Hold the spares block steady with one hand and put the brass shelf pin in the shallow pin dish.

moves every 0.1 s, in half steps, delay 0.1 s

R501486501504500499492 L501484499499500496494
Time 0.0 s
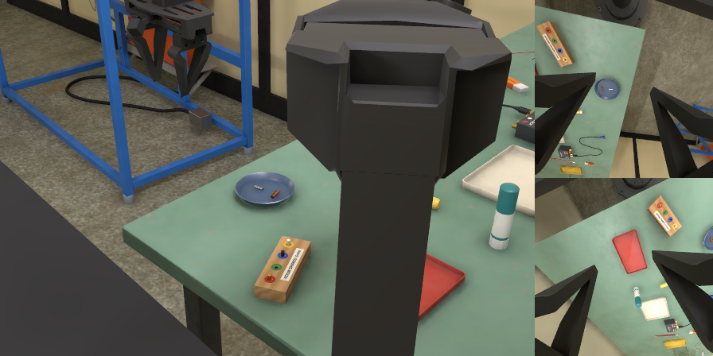C531 R524584403500600498434501575066 L465590462499600500434499575066

R500486503508494500500 L503480497500502492500
R497482506517486501492 L505474490500504486493
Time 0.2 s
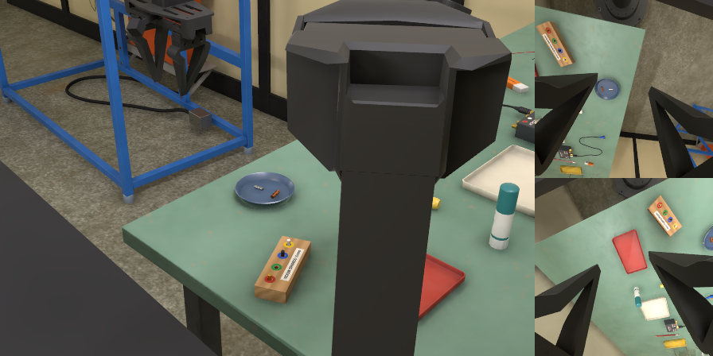C531 R524584403500600498434501575058 L465590462499600500434499575060

R494490514524474502500 L513482479503508480500
R492500521528466504492 L521496464506512480494
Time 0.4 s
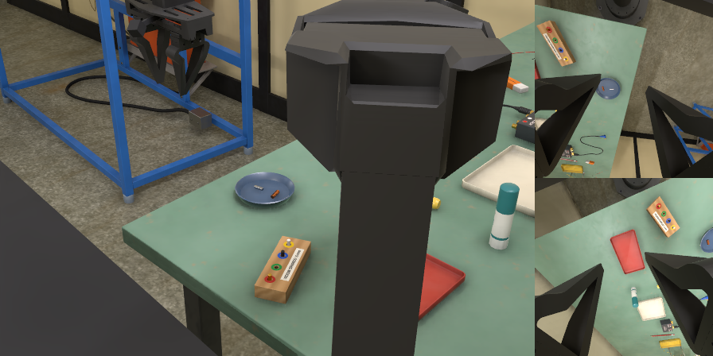C531 R523584404499600501430499572050 L465590461500600501435499576055

R492514527528462504500 L526508451508514479500
R492526532528460504492 L529520443508514482494
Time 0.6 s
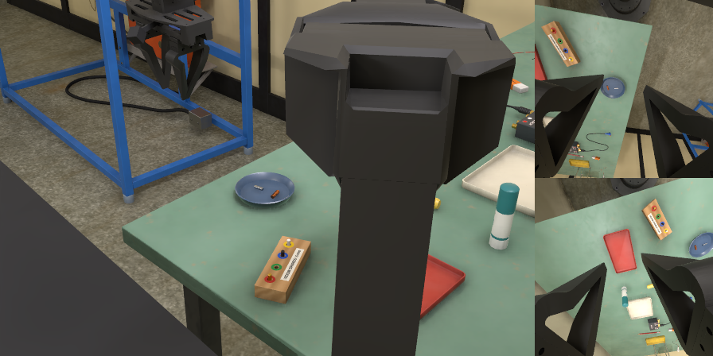C531 R523586406498600507423494563042 L467591459505600503437501578049

R492534535527460505500 L532532440509514483500
R490542536525460506492 L532532443509514483494
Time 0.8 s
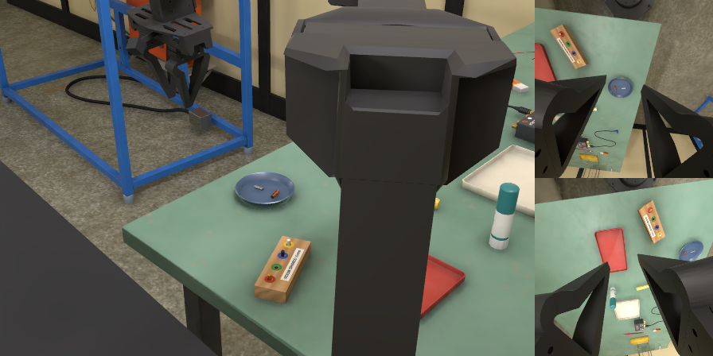C531 R522588408496599511417490556034 L469592455509600504440502580043

R490546536525460506500 L533528444509514480500
R490552536522460506492 L534522443508514479494
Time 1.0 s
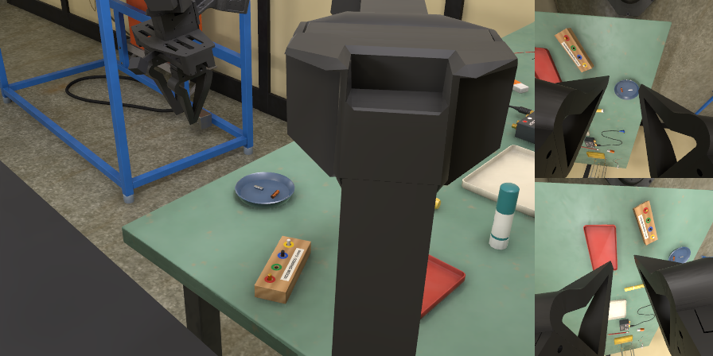C531 R521593411492598519410484541026 L471596450513599507444502583037

R489548535522460506500 L537522443506514478500
R489544535525460506492 L539522442506514478494
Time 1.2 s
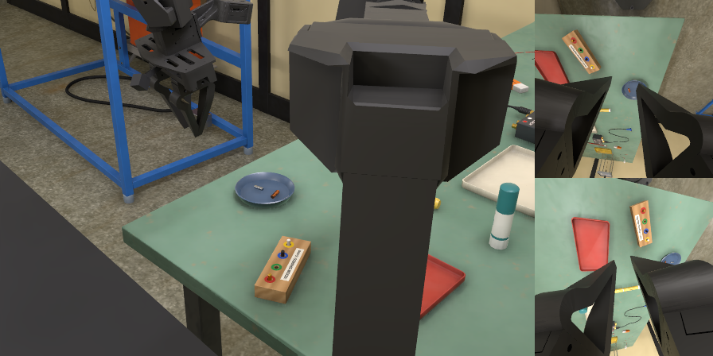C531 R520597414487597523406481528018 L474599445519598509447502585031

R488542534525460506500 L540520443506514478500
R488540534525460506496 L540520443506514478495
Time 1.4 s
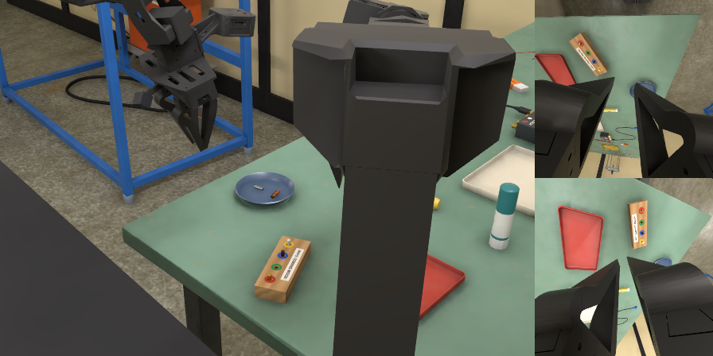C531 R519600416484595526404479518010 L476601442522597510450503586025

R488538534525460506500 L540516443506514478500
R486536535524460508495 L540518443508514476497
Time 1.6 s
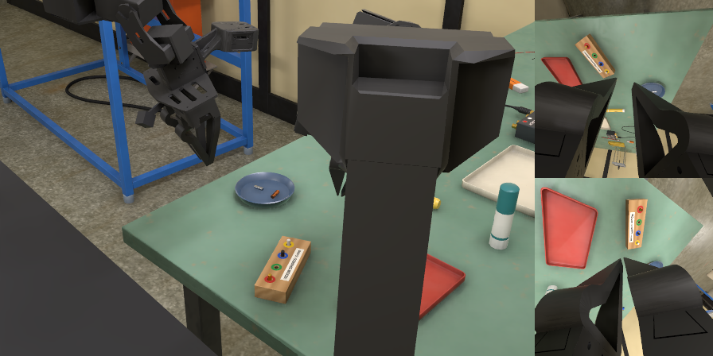C531 R518605419478593531403476501003 L479605437528595511454503589020

R485536533525460509500 L540520446508514476500
R485538531525462509500 L540522446506514478500
